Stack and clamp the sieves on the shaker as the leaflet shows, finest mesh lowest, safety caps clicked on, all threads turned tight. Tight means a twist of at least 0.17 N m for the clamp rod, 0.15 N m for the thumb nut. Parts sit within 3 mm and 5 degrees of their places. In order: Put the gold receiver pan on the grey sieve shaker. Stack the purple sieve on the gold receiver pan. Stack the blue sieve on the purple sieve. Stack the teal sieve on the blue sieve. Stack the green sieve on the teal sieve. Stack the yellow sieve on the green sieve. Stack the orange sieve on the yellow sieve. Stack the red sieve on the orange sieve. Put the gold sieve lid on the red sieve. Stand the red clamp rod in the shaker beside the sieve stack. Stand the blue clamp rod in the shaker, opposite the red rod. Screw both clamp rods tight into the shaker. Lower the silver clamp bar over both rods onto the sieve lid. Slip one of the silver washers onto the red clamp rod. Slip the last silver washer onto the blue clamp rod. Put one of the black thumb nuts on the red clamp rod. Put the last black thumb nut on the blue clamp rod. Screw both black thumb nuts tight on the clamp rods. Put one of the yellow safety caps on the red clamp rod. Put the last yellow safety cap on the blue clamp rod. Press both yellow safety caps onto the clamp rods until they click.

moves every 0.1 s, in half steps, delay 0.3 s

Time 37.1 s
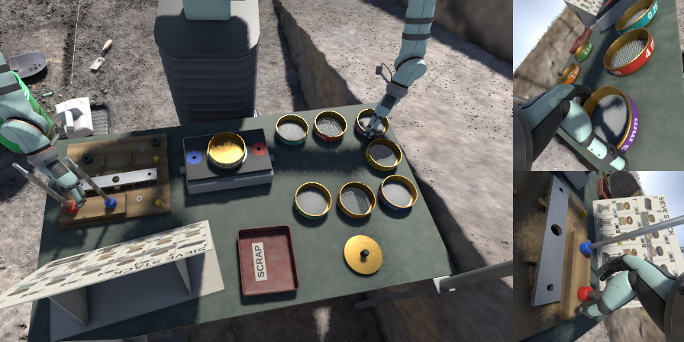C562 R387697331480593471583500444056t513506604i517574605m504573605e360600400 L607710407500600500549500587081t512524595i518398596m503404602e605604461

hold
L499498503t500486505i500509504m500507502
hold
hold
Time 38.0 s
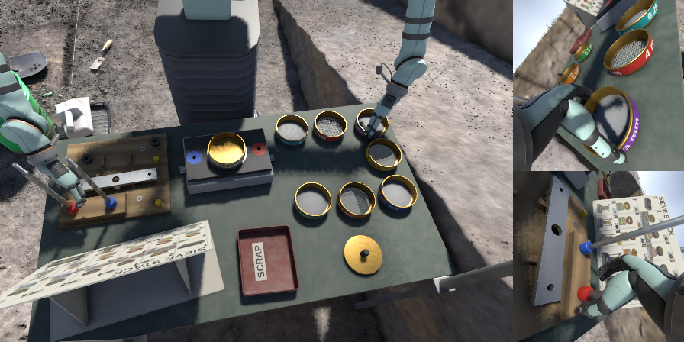C562 R387697331480593471583500444056t513506604i517574605m504573605e360600400 L607710407500600500549500587081t512518599i518403600m503405602e605604461

L434440482500488500500
L416450477500488500500
L406466473500488500500
L403474471500488500500
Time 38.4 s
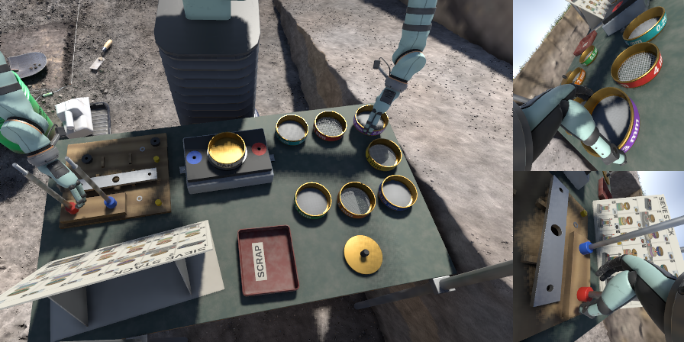C562 R387697331480593471583500444056t513506604i517574605m504573605e360600400 L601701405501600500545500589081t512518599i518403600m503405602e605597462

L402476470499490503500
L403478471499490503500e501528487
L403478471500490500500e500534478
L402476470500490500500t500490503m501507501e498548475
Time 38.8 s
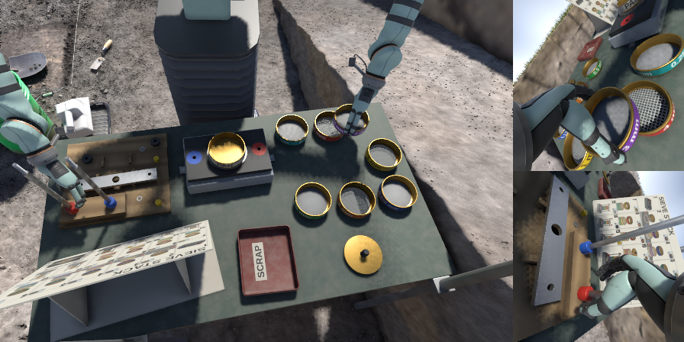C562 R387697331480593471583500444056t513506604i517574605m504573605e360600400 L581695398501600500536499593081t512518599i518403600m503405602e605593462

L402476470498490501500e497556473
L402476470498490501500
L402476470498490501500
L403476471500488500500
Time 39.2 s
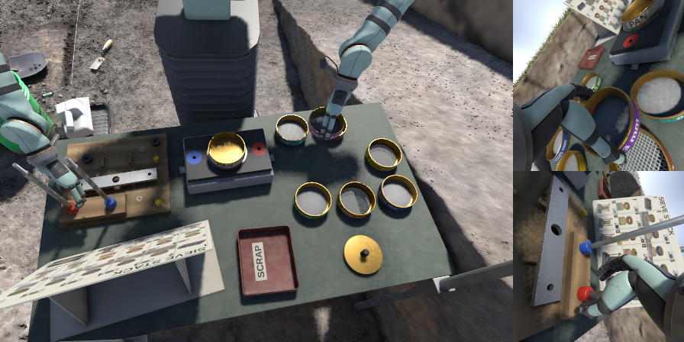C562 R387697330480593471583500444056t513506604i517574605m504573605e360600400 L559690391500600500529499596081t512518599i518403600m504405602e605601459

L403478471500488500500
L404478469500490500500
L405478471499490498500
L403476471497490499500t499491503m500508502e433566420
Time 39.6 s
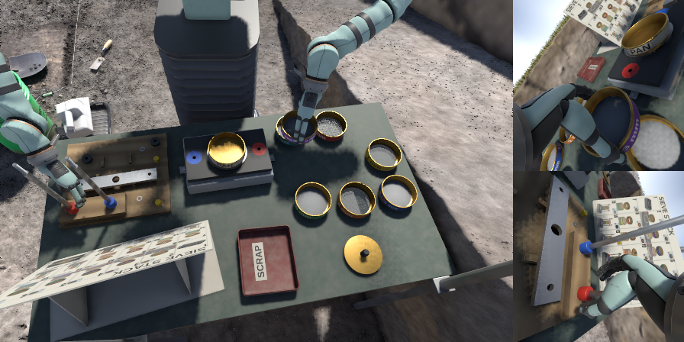C562 R387697331480593471583500444056t513506604i517574605m504573605e360600400 L538686384500600500520500598081t513517599i518403600m504405602e602617450

L402476470498490501500
L404476469500488500500
L405478471500488500500
L406480473498488501500
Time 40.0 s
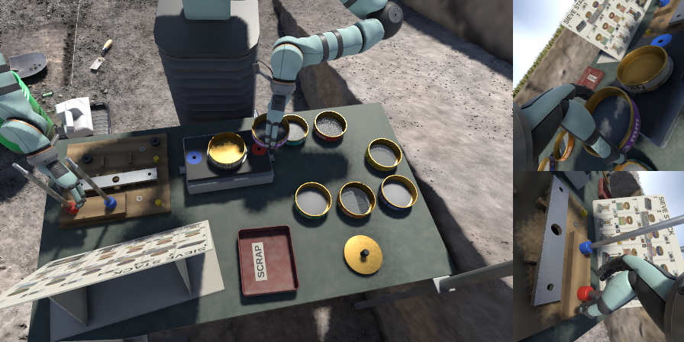C562 R387697330480593471583500444056t513506604i517574605m504573605e360600401 L517682377500600500512500599081t512518599i518403600m504405602e590634434

L411484475498488501500
L435494480499492498500
L460504489499496498500e456506477
L483504496498498501500e482500488
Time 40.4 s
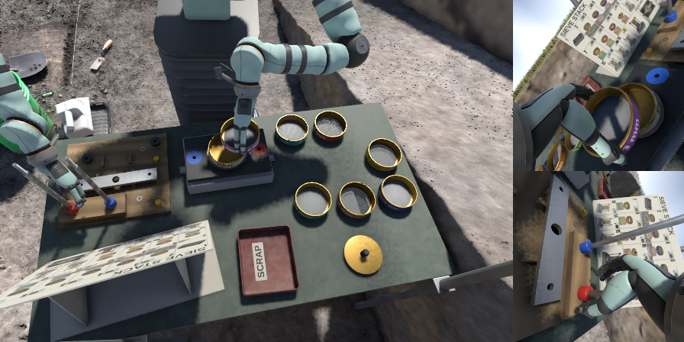C562 R387697330480593471583500444056t513506604i517574605m504573605e360600401 L495678370500600500503500600081t512518599i518403600m504405603e570645418

hold
hold
hold
hold
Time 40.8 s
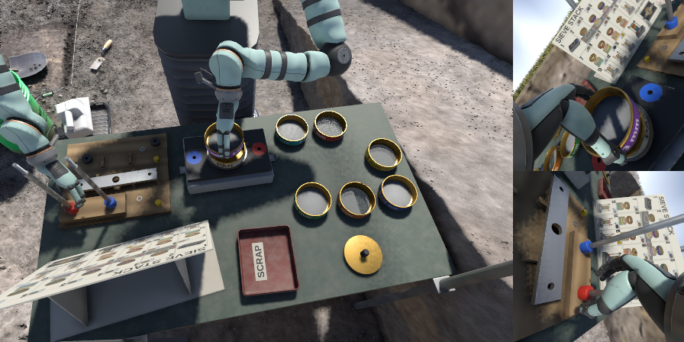C562 R387697330480593471583500444056t513506604i517574605m504573605e360600401 L487679367501600500499500600081t512518599i518403600m504405603e558647412

hold
L503496503
L505496502
hold
hold
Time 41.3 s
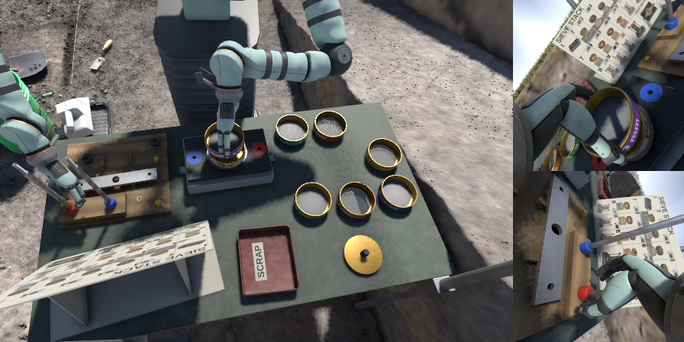C562 R387697330480593471583500444056t513506604i517574605m504573605e360600401 L488679367500600500500500600081t512518599i518403600m504405603e558647412

hold
L503510503499500503500t499492502
L504522505500500506500
L504522505
L503516503
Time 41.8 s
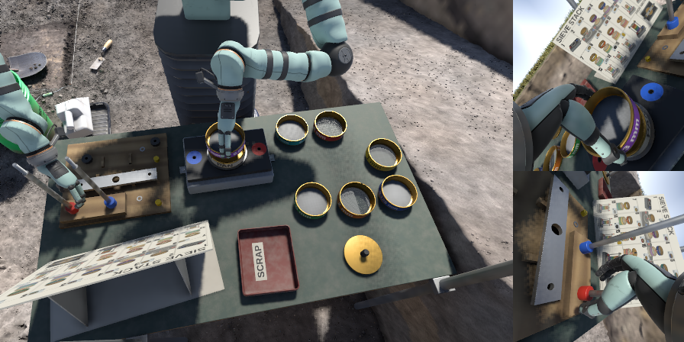C562 R387697330480593471583500444056t513506604i517574605m504573605e360600401 L488679367500600500500500600081t512518599i518403600m504405603e559647412

L503514501
L501512502i500510503m500509501
L502506504
hold
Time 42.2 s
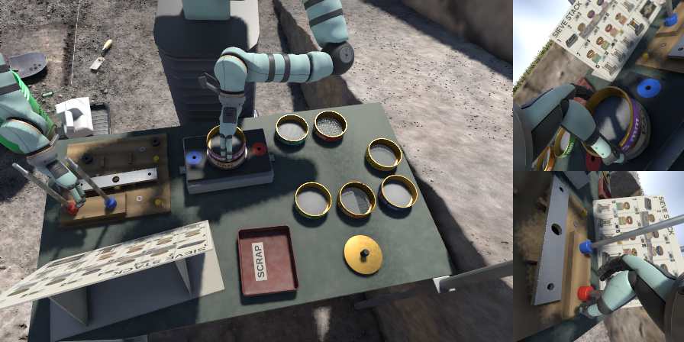C562 R387697331480593471583500444056t513506604i517574605m504573605e360600401 L488684368498600500500500600081t513517599i518403600m504405603e560648415

L501498502
hold
Lt500495502i500507503m500507502
Lt500498501i500502501m500502501
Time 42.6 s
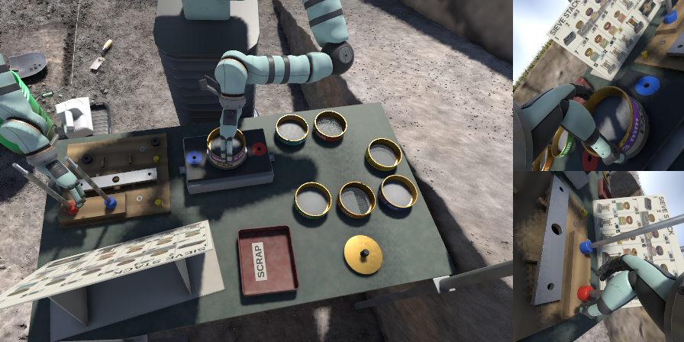C562 R387697331480593471583500444056t513506604i517574605m504573605e360600401 L488686368498600500500500600081t512517599i518404599m504405602e561649415

Lt499500500i500499500m500499500
Lt499501499i500499499m500499499
Lt500502499i500499499m500498499
Lt501502498i500498498m500498498
Lt500505497i500495496m500494495
Lt499505496i500495496
Lt500503498i499497498
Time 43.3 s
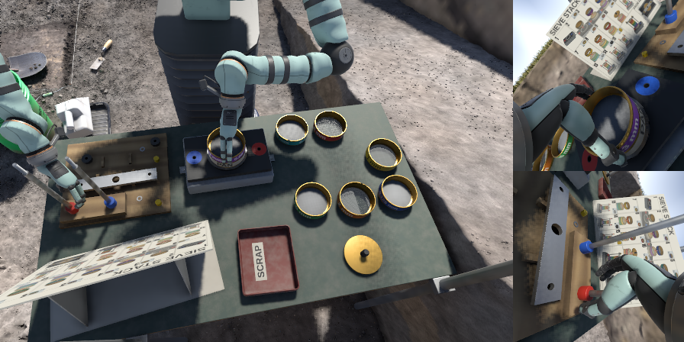C562 R387697330480593471583500444056t513506604i517574605m504573605e360600401 L488686368498600500500500600081t512519598i518401598m504403601e560649415

Li499500501m500498499
L501494502
L503478501i500501501
L505464502
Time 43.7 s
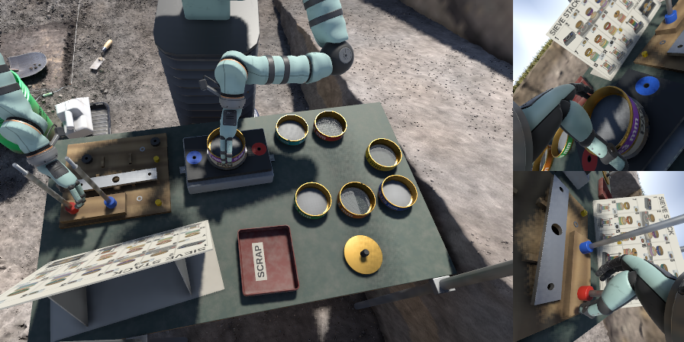C562 R387697331480593471583500444056t513506604i517574605m504573605e360600401 L488686368498600500500500600081t512525594i518396594m504397597e560649415

L517470499500498500500
L537484495500496500500
L568496491500494500500e553476517
L592504487500490500500e568470528
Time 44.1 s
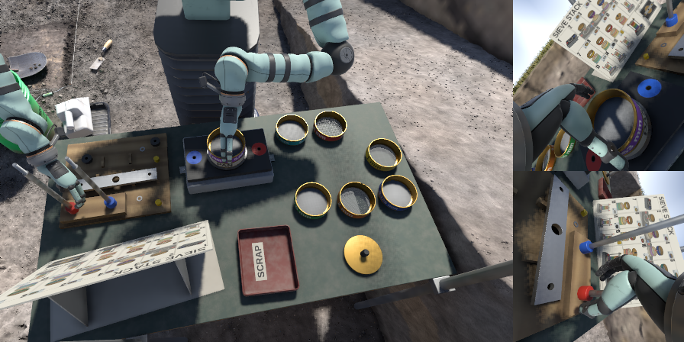C562 R387697330480593471583500444056t513506604i517574605m504573605e360600401 L489682367498600500500500600081t513524595i518397596m504397597e561648414

L604510484500484500500e567472535
L606512483500478500500t500501500e559476538
L606514483499478498500e552474536
L606514483499480498500
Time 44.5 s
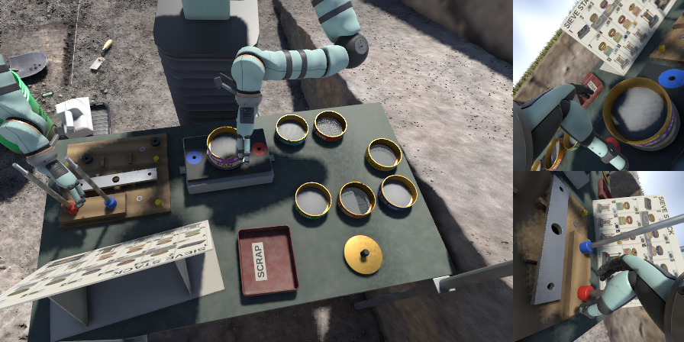C562 R387697330480593471583500444056t513506604i517574605m504573605e360600401 L502681365498600500495500600081t513524595i518397596m504396597e571644418

L606516483499480498500
L603516482499482498500
L605514482499482498500
L606516483502484499500
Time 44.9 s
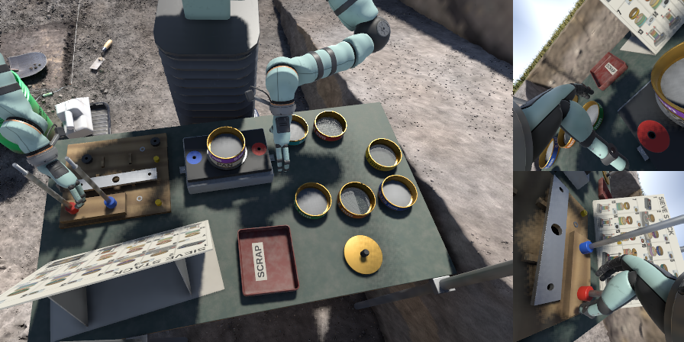C562 R387697330480593471583500444056t513506604i517574605m504573605e360600401 L525685361498600500479500598081t513525595i518397596m504396597e584638427

L604516484502484499500e526470521
L603514482499484498500t500500499i500499499m500499499
L603516482499484498500
L604516484499484498500
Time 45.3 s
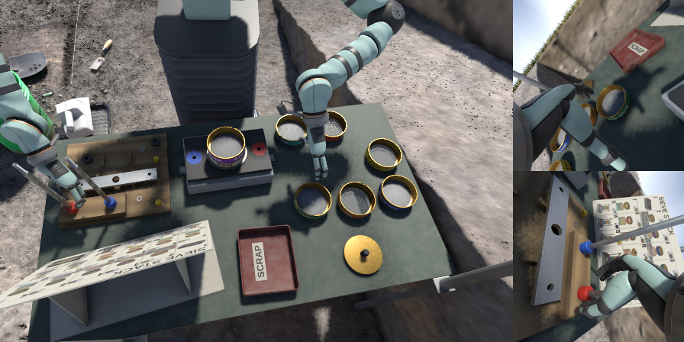C562 R387697331480593471583500444056t513506604i517574605m504573605e360600401 L549689357499600500466499594081t513525595i518397596m504396597e591632435

L604516484499482498500
L603514482499482498500
L603514482499484498500
L604514484499484498500
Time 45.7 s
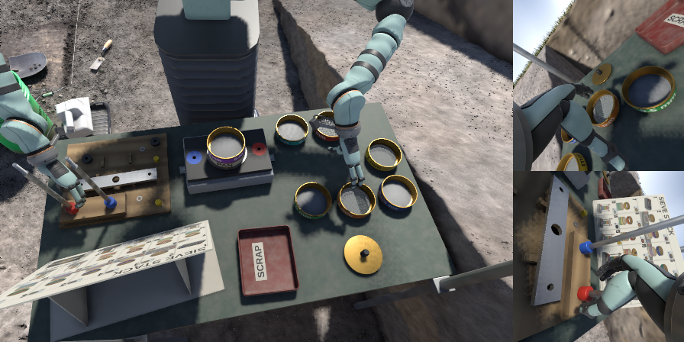C562 R387697331480593471583500444056t513506604i517574605m504573605e360600401 L572693353499600500455499589081t513525594i518396595m503396596e595627438

L602516485499484498500
L600516484499484498500t500502499e488502472
L589514484499486498500t500498502i500503502m500502501
L574508486499488498500t500501499i500501500m500501500
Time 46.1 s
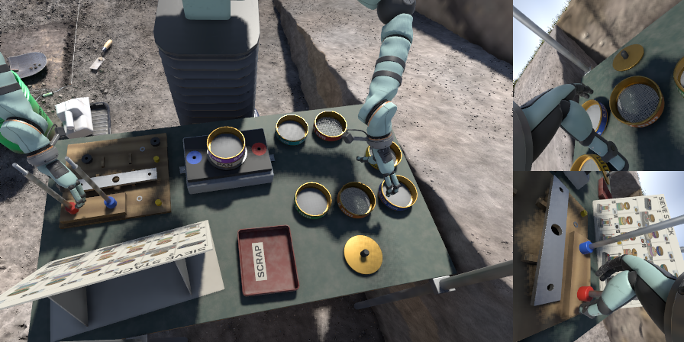C562 R387697330480593471583500444056t513506604i517574605m504573605e360600401 L595697349499600500444499583081t513525594i518396595m503396596e595627438

L542504495t500496503i500504502m500502501
L511498500t500501500i500498499m500499500
hold
hold
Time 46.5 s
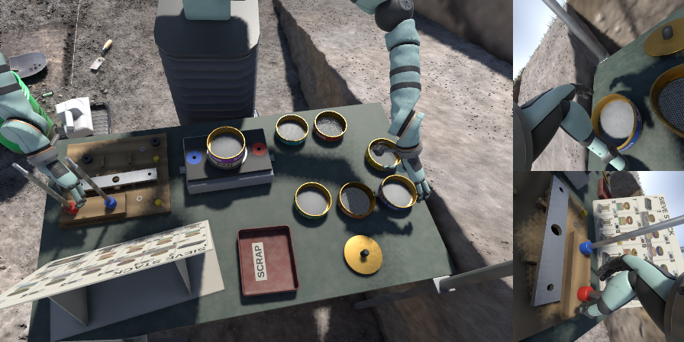C562 R387697330480593471583500444056t513506604i517574605m504573605e360600401 L615700346500600500436500576081t513525595i518398596m504397596e593627432

Lt500501499
hold
L496498502
L496498500
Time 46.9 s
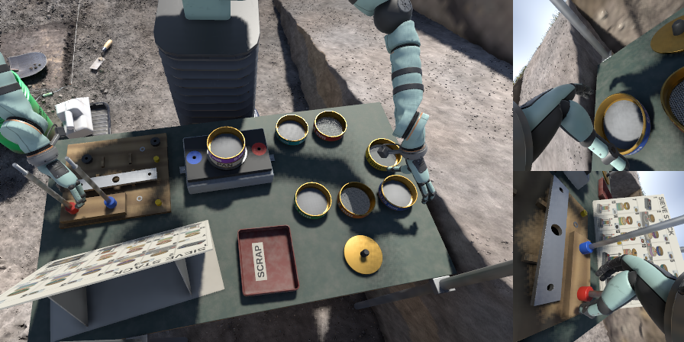C562 R387697331480593471583500444056t513506604i517574605m504573605e360600401 L617701346500600500435500576081t513525595i518396595m503396596e592628432

hold
hold
hold
L496514502t500499500i500501500
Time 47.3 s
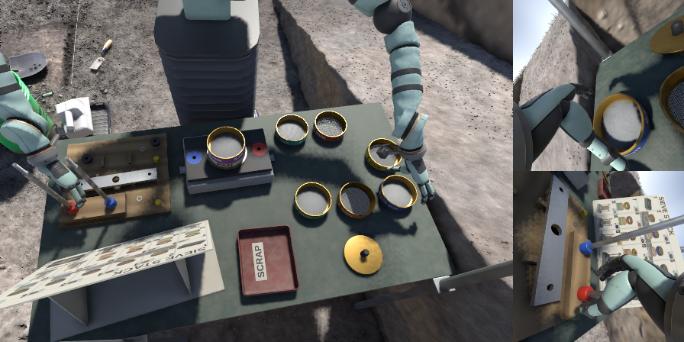C562 R387697330480593471583500444056t513506604i517574605m504573605e360600401 L616701345500600500435500576081t513526594i518396595m503396596e592628432

L496532500t500498501i500502501m500501501
L497538497t500497502
L497536499t500500501i500500501
L498520501500498500500t500499501i500501501m500502501
L499504503t500493503i500505502m500504501
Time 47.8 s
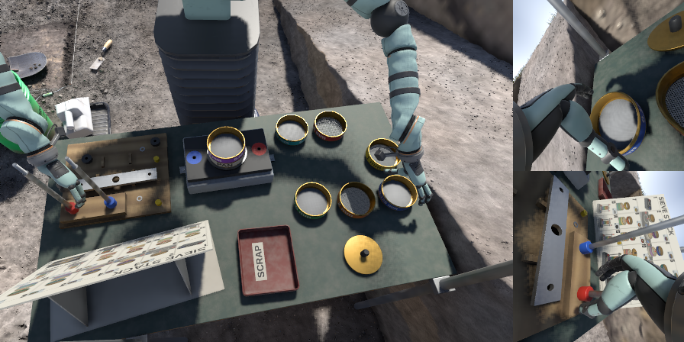C562 R387697331480593471583500444056t513506604i517574605m504573605e360600401 L616705345500600500435500576081t513525595i518397595m503396596e590630430

Lt500500499i500501500m500501500
Lt500502499i500501502m500502502
Li500506505m500503503
Lm500504503
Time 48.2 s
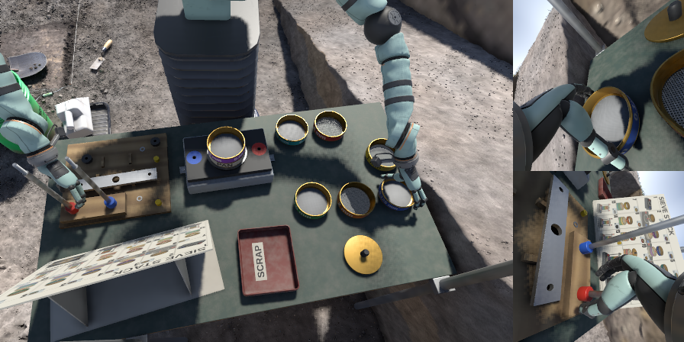C562 R387697330480593471583500444056t513506604i517574605m504573605e360600401 L616710345500600500435500576081t513523596i518398596m504398597e587633428

Lt500501499i500502500m500505503
Li500499499m500505503
Lt500499501i500503502m500499500
L499496503t500493504i500507504m500500499
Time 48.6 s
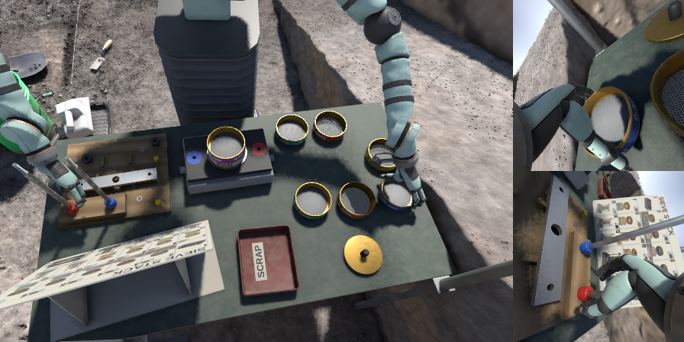C562 R387697330480593471583500444056t513506604i517574605m504573605e360600401 L616710345500600500434500576081t513524596i518403600m504402600e587633428

Li500508503
Lt500493503i500508503m500503501
Lt500496502
Lt500496501i499509503
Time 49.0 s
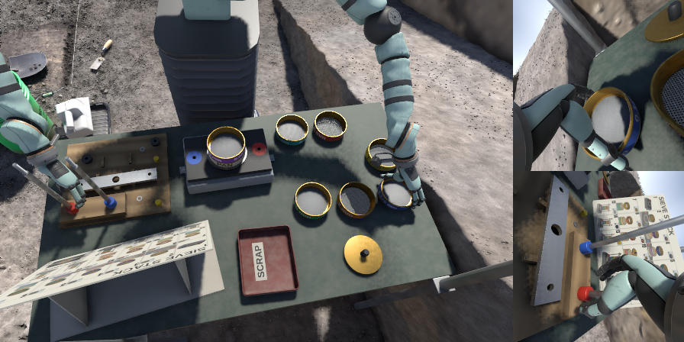C562 R387697331480593471583500444056t513506604i517574605m504573605e360600401 L616710345500600500434500576081t513523596i518404601m504404602e587633428

Li499510504
Lt499495502i499511504m500503501
L499494503
L497478503500504500500t498495502i500514505m500504501
L493456503500508500500
L476432506500510500500t499492503i500514505m500504501
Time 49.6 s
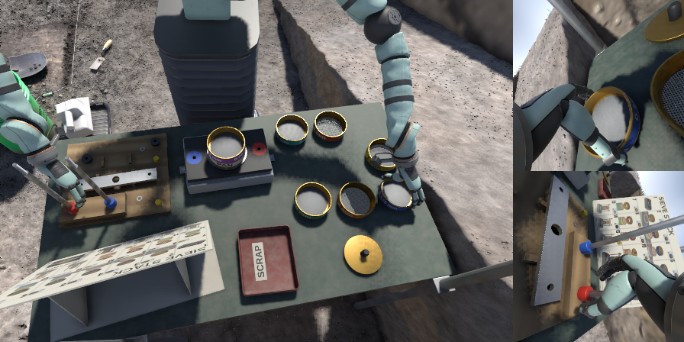C562 R387697331480593471583500444056t513506604i517574605m504573605e360600401 L616710345500600500435500576081t514519599i518404601m504405602e587633428

L455420511500514500500
L431432516500516500500t500490504i499515505m500505501
L414450517501516502500
L405464516501514502500t500488504e511480511
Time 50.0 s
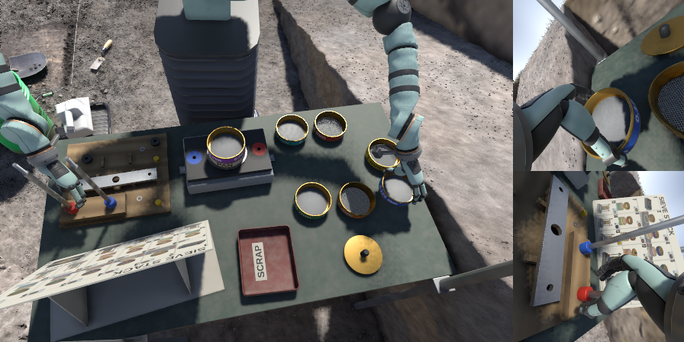C562 R387697330480593471583500444056t513506604i517574605m504573605e360600401 L612700345500600500439500580081t513519598i518405601m504406602e592629432

L399474519501514502500
L397476519501514502500
L400476521501514502500
L400476521500514500500
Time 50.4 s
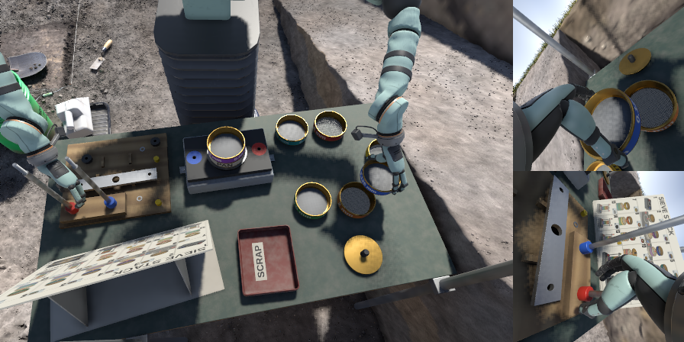C562 R387697331480593471583500444056t513506604i517574605m504573605e360600401 L596691348500600500448500585081t513520598i518405602m503407603e597622438

L399476519500514500500
L399476519501514502500
L399476519501514502500
L399476519501514502500t500489503i499516504
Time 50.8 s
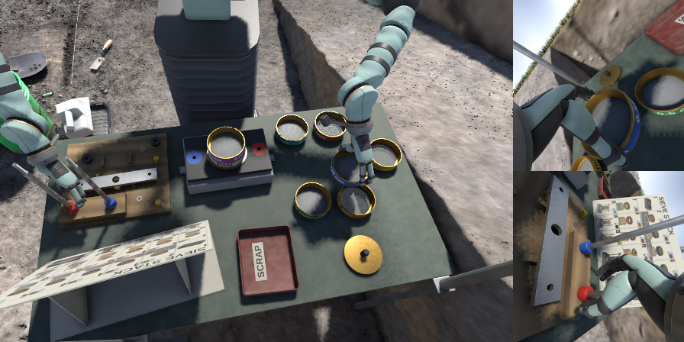C562 R387697331480593471583500444056t513506604i517574605m504573605e360600401 L572686352501600500458500591081t513519599i518405601m503407603e597623438

L401476518500514500500
L402476520500514500500e474518463
L402476520501514502500
L402476520501514502500t499491503i499515505m500506501
